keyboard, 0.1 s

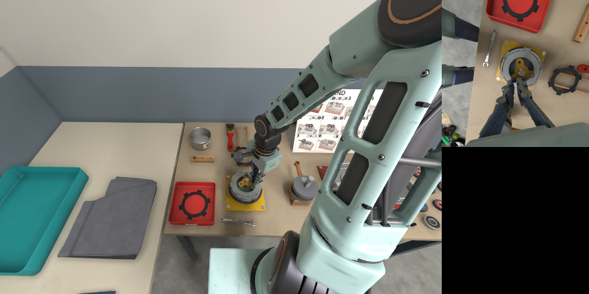R 129 623 357, 0 100 0, -49 0 87, 9. Base. Camera 752, 0 77 63, 100 0 0

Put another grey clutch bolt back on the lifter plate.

> f2 s1 x3
